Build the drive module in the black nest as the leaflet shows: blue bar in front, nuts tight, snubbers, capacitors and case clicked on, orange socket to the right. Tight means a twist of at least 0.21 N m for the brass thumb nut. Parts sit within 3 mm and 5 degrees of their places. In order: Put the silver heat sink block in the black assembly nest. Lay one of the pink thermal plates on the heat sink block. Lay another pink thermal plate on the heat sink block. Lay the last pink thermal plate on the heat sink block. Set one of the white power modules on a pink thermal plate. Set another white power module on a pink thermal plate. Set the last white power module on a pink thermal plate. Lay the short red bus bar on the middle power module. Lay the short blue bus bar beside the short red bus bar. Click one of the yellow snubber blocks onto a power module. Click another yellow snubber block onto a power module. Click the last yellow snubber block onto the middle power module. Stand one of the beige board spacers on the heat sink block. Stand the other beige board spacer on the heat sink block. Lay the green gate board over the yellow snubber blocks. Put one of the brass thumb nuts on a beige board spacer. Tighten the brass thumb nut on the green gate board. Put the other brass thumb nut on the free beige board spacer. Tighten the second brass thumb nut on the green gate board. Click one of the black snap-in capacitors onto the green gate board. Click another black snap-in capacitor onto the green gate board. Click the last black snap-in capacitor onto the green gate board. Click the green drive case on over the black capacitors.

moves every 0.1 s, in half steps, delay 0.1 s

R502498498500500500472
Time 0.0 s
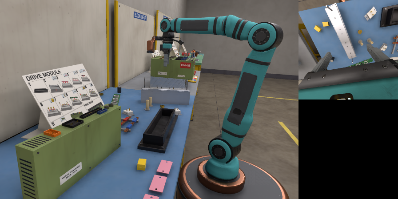C516 R525541591500600500481500402110

R504490502
R506478508500498502500
R509496521500494502500
R510536533502492504500
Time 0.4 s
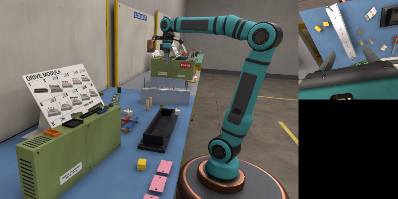C516 R526539592500600500482500402082

R510586533502488506500
R507620524502486508500
R505626512502486508500
R502616504502486508500
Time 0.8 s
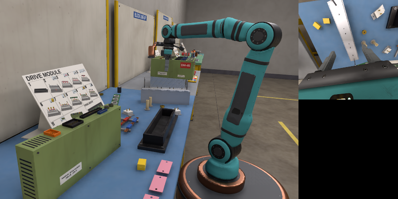C516 R527555597496600500489500401082

R502590500502488506500
R502566500502490504500
R502538500
hold
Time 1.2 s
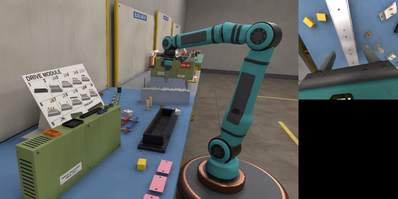C516 R527568597494600500495500400082

R502506498
hold
hold
hold
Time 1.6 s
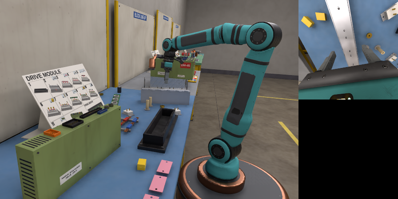C516 R527569597493600501495500400082

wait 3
R502496498
R502494498
hold
R502496498
hold
hold
R502512498500500502500
R500532498
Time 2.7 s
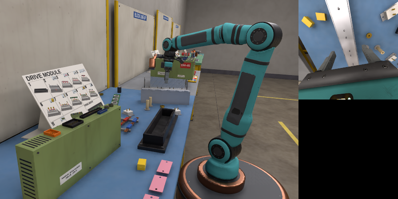C516 R527569597493600501495500400082

R500564500
R500590500
R500602498
R502596498
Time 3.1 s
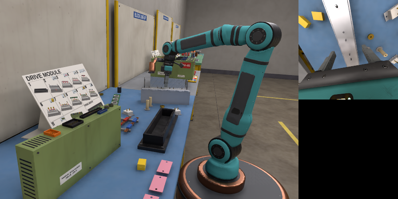C516 R527579597493600500495500400082

R502572498
R502548498
R502524498
hold
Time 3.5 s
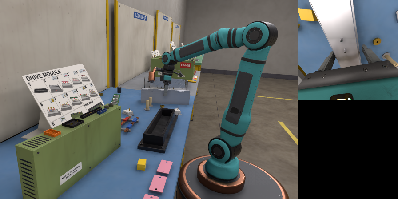C516 R527591597493600500495500400082

hold
hold
R502500498500500500460
R502498498500500500460
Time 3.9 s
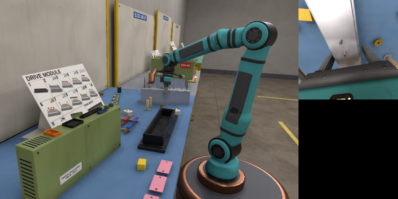C516 R527592597493600500495500400078

R502498498500500500460
R500498498500500500490
R500498498500500500490
R500498498500500500490
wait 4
R502482498
R500462496
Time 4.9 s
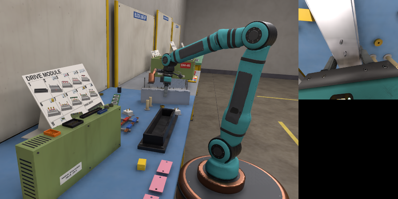C516 R527592597493600500495500400060

R501424488500496500500
R498388472500488500500
R497360442502478502500
R493366411502468502500
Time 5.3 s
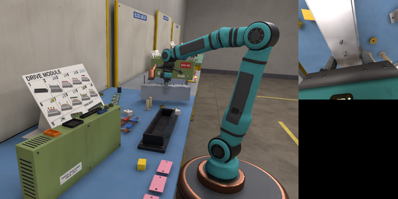C516 R527583595494600499499499400060

R489390383502460502500
R486418365500454500500
R484444353500450500500
R485460347500448500500
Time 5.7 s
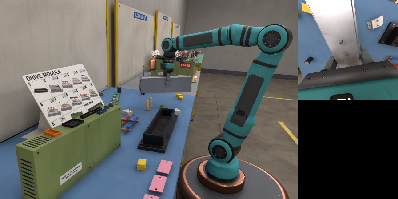C516 R524567574495600499525500403060

R485472345500448500500
R485478345500450500500
R485480345500450500500
R485480345500450502500
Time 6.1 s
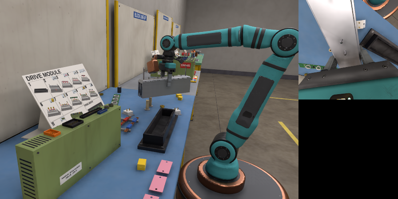C516 R522565549496600498552500414060

R487480345500448502500
R487480345498448500500
R485482345498448500500
R483482345498448500500
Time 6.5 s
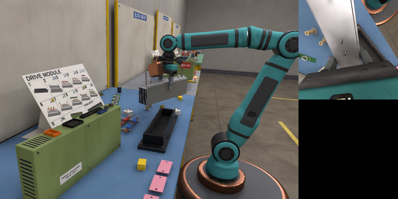C516 R519564525497600497574500433060

R483482345500448500500
R485482345500450500500
R485488347500452500500
R486500355498456502500
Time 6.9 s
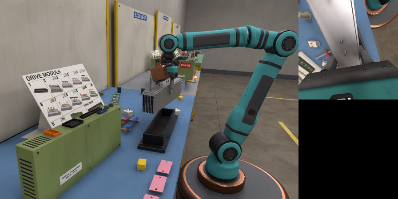C516 R516564500499600498590500457060

R489520383498464502500
R493538415498474500500
R497540454500484500500
R501532478
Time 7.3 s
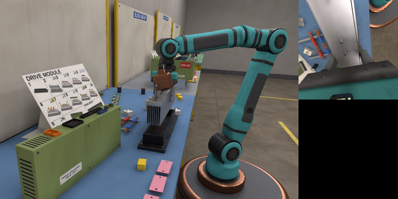C516 R515571484499600497596500473060

R502512494
hold
hold
hold
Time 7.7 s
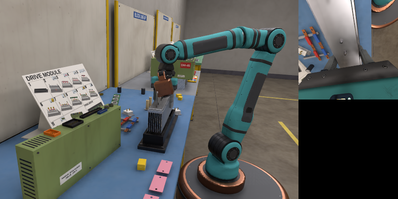C516 R515574483499600497597500474060

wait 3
R502488500
R500492502502500498500
R500496502
R500500502
R502500500
R502500500
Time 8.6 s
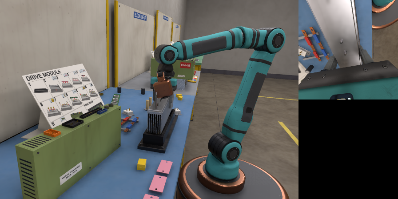C516 R514575483500600498597500474060

R502500500
R500500498
R502500496
R502500496
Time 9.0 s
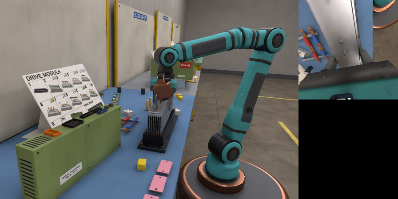C516 R514577483500600498597500474060

R502500498496500502500
R502500502494500502500
R502498504492500504500
R504498504
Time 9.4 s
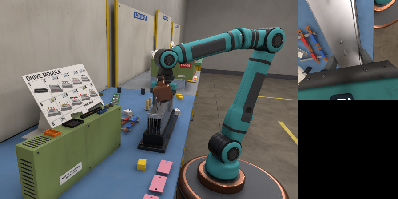C516 R514580483499600496597500474060

R504500504
R502502504
R502502502
R502502502
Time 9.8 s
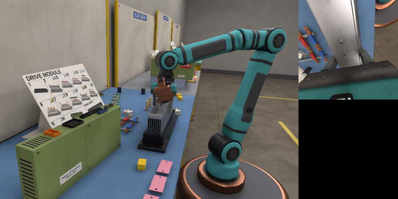C516 R514582483498600494597500474060

R502500500
R502500500
R502500500
R502502502
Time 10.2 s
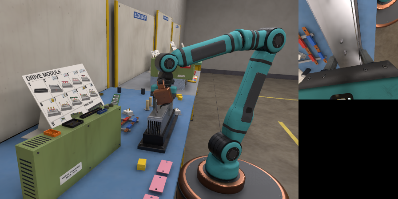C516 R514584483498600494597500474060

R502502502
R502502502
R502500500
R502502500
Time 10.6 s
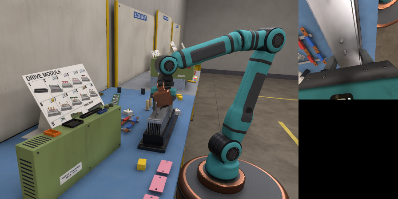C516 R514586483498600494597500474060

R502500500
R502500502
R502500502
hold
R502488500500500500500
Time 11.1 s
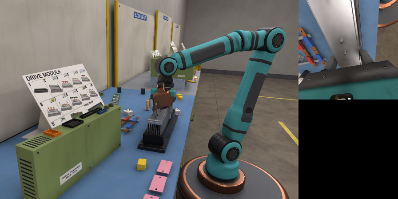C516 R514587483498600494597500474060

hold
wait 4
R502498500500500500516
hold
hold
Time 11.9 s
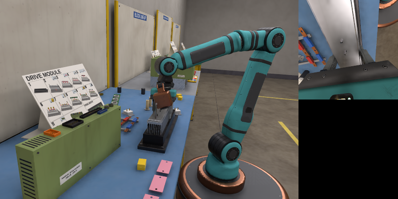C516 R514587483498600494597500474072

hold
R502492500
R502478500
R502448500
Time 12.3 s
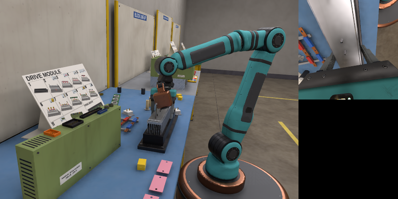C516 R514587483498600494597500474076

R502416500
R500386494
R501368486
R500368462500500500482
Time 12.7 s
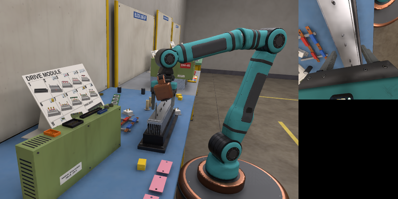C516 R514576483498600494597500474076

R500380432
R500404402
R501430378
R500456362502502498500
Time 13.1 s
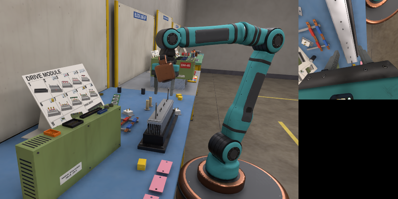C516 R514555472498600494597500474058

R500474354
R499492350502502498500
R501504350
R501518352502500500500
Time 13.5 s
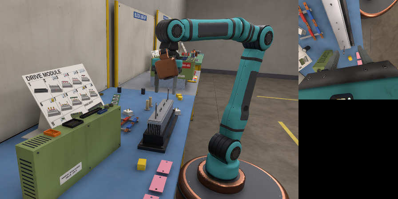C516 R514551450499600496596500473058

R500530354502502500500
R500548360502502498500
R502566368502502498500
R501588382
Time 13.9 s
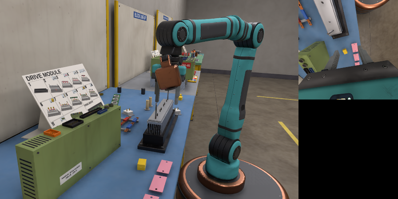C516 R513556427499600498596500472058

R502606400
R501620420500502500500
R501628442
R502624460502502500500
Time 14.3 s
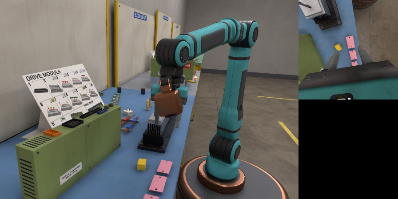C516 R513573411499600499596500472058

R503608476
R503586488
R502562496
R502540500
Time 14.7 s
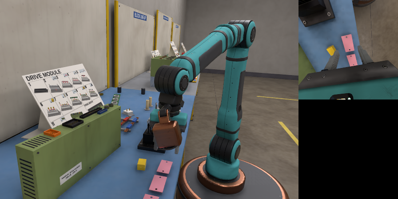C516 R513590406500600500596500471058

R502520500
hold
hold
hold
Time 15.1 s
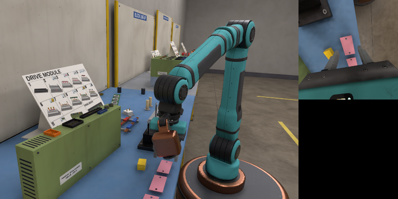C516 R513594406500600500596500471058

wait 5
R502498502
hold
R502498504
hold
hold
hold
hold
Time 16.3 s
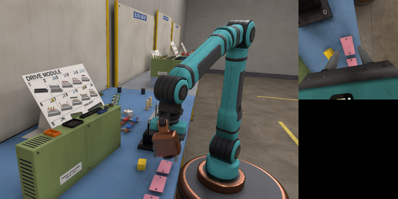C516 R513594407500600500596500471058

R502506502500500498500
R502516502
R502530502
R502538502
R502534502
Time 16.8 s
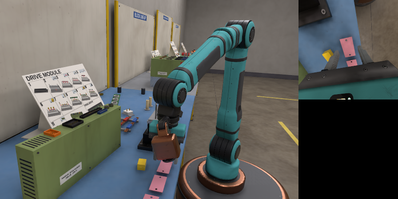C516 R513598407501600500596499471058

R502526502
R502514502
hold
R502500500
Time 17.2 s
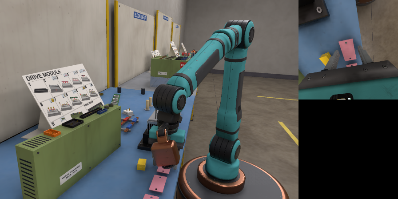C516 R513602407501600500596499471058

hold
R502498500500500500460
R502498500500500500460
R502496502500500500460
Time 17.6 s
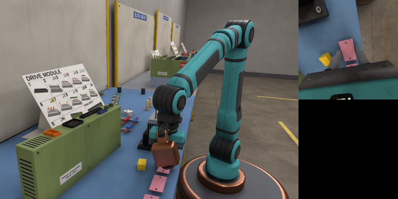C516 R513602407501600500596499471039

R502496502500500500490
R502496502500500500490
R502498500500500500490
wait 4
R502482502
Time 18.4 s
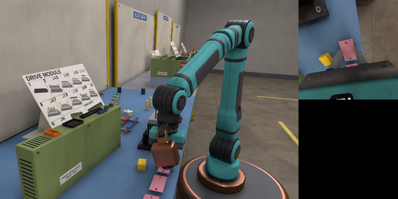C516 R513602407501600500596499471039

R502462502
R502426506
R501396510
R501370520
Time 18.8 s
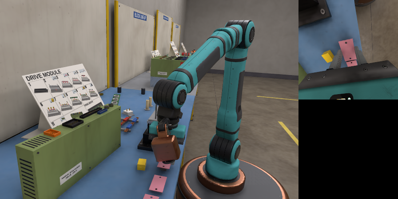C516 R513593407501600500596499471039

R502360532
R503360550
R504366568
R505378590502498500500
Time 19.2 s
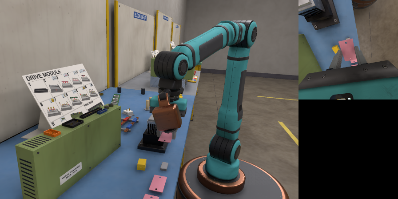C516 R513571414501600500596499471039

R504394606
R505412622
R504430632500498500500
R504448642
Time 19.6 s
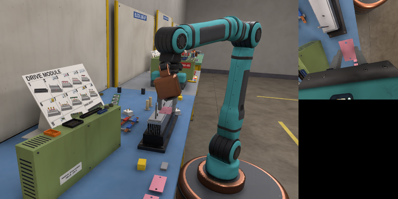C516 R513556432501600500596499472039

R505462649
R505476651502498502500
R505488653
R505502653
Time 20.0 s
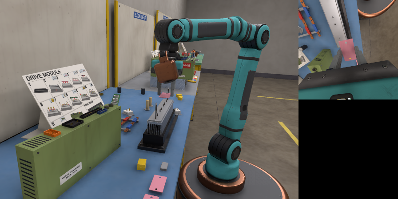C516 R514551455500600499596499473039

R505520649502498500500
R506548635
R505574615
R503588580
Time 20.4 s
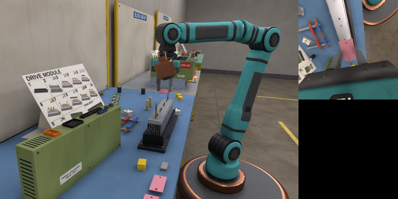C516 R515557477501600499597499474039

R501588550
R501572524
R501552510
R502530502
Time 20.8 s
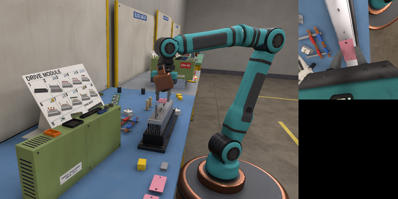C516 R514569484501600500597499474039

hold
hold
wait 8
R502504500500498500500
R502508500502498502500
